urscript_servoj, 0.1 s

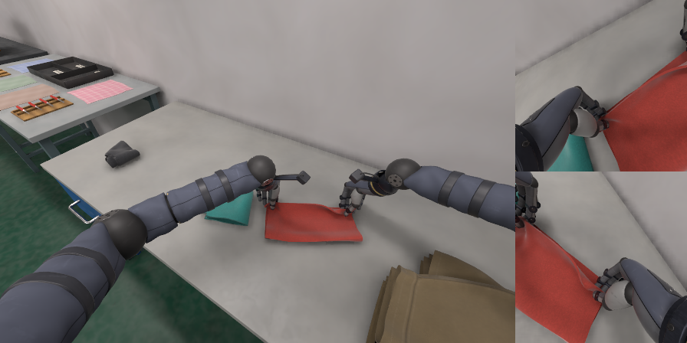R joints 77 57 -96 91 79 -47 33, 571 -276 831, -23 17 -96, 97 14 -21, 1, tips 17 39 124, 22 55 126, 4 55 126, -12 49 122, -28 50 109. L joints 62 9 -72 76 39 -73 55, 599 -51 831, -14 -5 -99, -98 18 13, 0, tips 15 -37 125, 21 -52 126, 4 -52 126, -13 -47 122, -28 -49 109. Torso joints 668. Base. Head 0 42. Camera 134 0 1387, 74 0 -67, 0 -100 0
servoj([1.3502, 0.9992, -1.6671, 1.5831, 1.3801, -0.8191, 0.5809]) # right
rq_move(251) # right
set_thumb([0.017, 0.039, 0.124]) # right
set_index([0.022, 0.055, 0.126]) # right
set_middle([0.004, 0.055, 0.126]) # right
set_ring([-0.012, 0.049, 0.122]) # right
set_little([-0.028, 0.050, 0.109]) # right
servoj([1.0875, 0.1551, -1.2643, 1.3266, 0.6834, -1.2825, 0.9644]) # left
rq_move(255) # left
set_thumb([0.015, -0.037, 0.125]) # left
set_index([0.021, -0.052, 0.126]) # left
set_middle([0.004, -0.052, 0.126]) # left
set_ring([-0.013, -0.047, 0.122]) # left
set_little([-0.028, -0.049, 0.109]) # left
set_torso([0.668])
set_base([0.000, 0.000, 0.0000])
set_head([-0.0005, 0.7315])

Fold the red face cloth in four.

servoj([1.3496, 0.9977, -1.6653, 1.5797, 1.3757, -0.8133, 0.5805]) # right
rq_move(255) # right
set_thumb([0.016, 0.046, 0.121]) # right
set_index([0.021, 0.052, 0.124]) # right
set_middle([0.004, 0.056, 0.125]) # right
set_ring([-0.013, 0.055, 0.123]) # right
set_little([-0.029, 0.056, 0.110]) # right
servoj([1.0879, 0.1511, -1.2635, 1.3192, 0.6804, -1.2838, 0.9700]) # left
set_thumb([0.016, -0.048, 0.121]) # left
set_index([0.020, -0.048, 0.124]) # left
set_middle([0.004, -0.053, 0.125]) # left
set_ring([-0.013, -0.054, 0.123]) # left
set_little([-0.030, -0.056, 0.111]) # left
set_base([0.000, 0.000, 0.0003])
